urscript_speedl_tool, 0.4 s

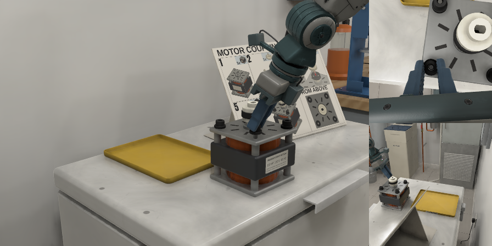R 142 263 874, -36 89 29, 61 -1 80, 18. Camera 423, -1 29 96, 100 2 0

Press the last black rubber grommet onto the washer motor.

speedl(in_tool([-0.011, 0.000, 0.022, 0.00, 0.00, 0.00]), a=5)
rq_move(228)
